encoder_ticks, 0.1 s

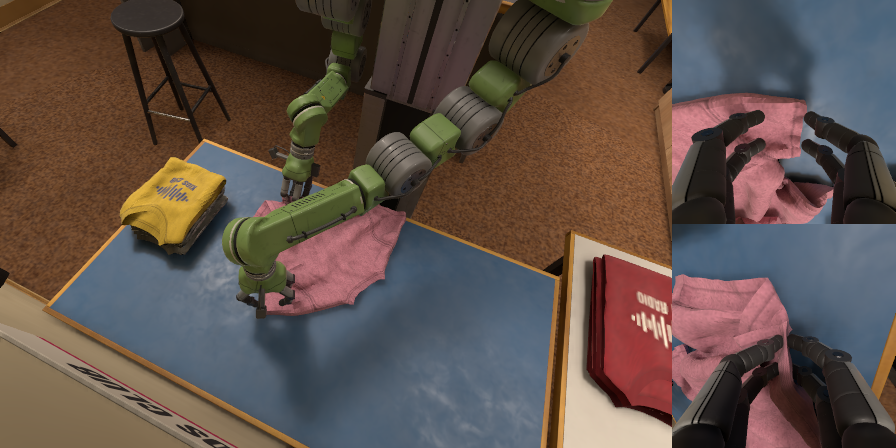R joints -4 -52 23 134 147 102 -28, 288 -189 850, 34 0 -94, -94 0 -34, 0, tips 18 -6 148, 18 10 147, -18 6 148, -18 -10 147. L joints -33 34 32 29 141 116 -69, 561 -112 875, 0 0 -100, 46 -89 0, 43, tips 18 30 147, 18 -30 147, -18 -30 147, -18 30 146. Torso joints 725. Base. Camera 763 94 1615, -51 -17 -85, -40 91 6
2002,1457,2305,3575,3719,3211,1731,0,18,-6,148,18,10,147,-18,6,148,-18,-10,147,1676,2439,2408,2378,3655,3373,1267,43,18,30,147,18,-30,147,-18,-30,147,-18,30,146,725,0,0,2048

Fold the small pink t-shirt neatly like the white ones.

2005,1456,2305,3576,3720,3211,1728,0,18,24,129,18,-32,120,-18,-34,119,-18,28,121,1675,2432,2391,2386,3668,3348,1281,43,18,29,147,18,-30,147,-18,-30,147,-18,30,146,725,0,0,2048
